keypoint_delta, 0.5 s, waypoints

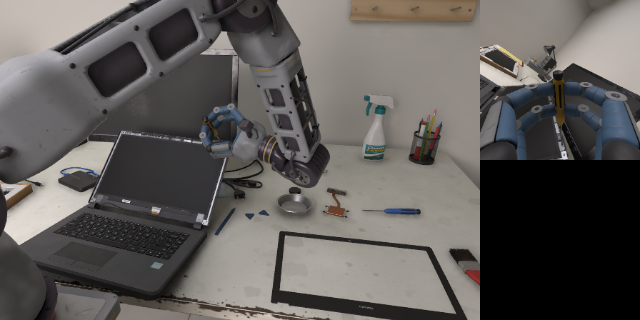R -76 259 779, -87 -18 47, 45 -68 58, 9, tips 18 -13 129, 18 12 129, -18 12 129, -18 -12 130. Base. Camera 499, 0 41 91, 100 -1 0

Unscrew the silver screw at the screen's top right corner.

R511452549493599398460613393t500508494i500491497m500488494r500514491
